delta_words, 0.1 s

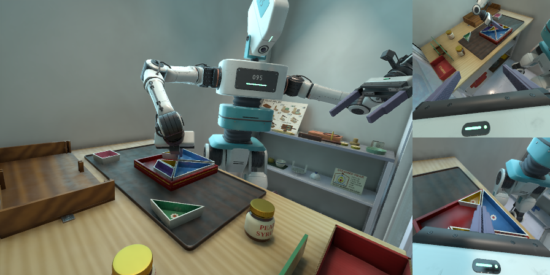R -85 267 741, 2 61 79, 99 -9 4, 2. L 470 40 619, -73 67 -13, -16 2 99, 128. Camera 321, 2 25 97, 100 -9 0

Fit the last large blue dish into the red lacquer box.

R down 6 tipaway 0 close 1 L right 0 tipaway 0
